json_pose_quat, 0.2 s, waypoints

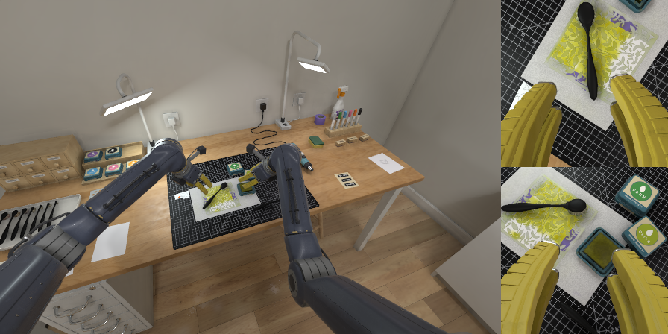R 740 -23 132, 43 49 -76, 76 -65 0, 51. L 714 167 124, 34 -23 -91, -56 -83 0, 52. Camera 104 -4 743, 75 -3 -66, -4 -100 0
{"right": {"position": [0.740, -0.023, 0.132], "rotation": [0.144, -0.853, -0.390, -0.316], "gripper": 0.051}, "left": {"position": [0.714, 0.167, 0.124], "rotation": [0.061, 0.934, -0.289, 0.202], "gripper": 0.052}}

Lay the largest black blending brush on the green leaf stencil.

{"done": true}
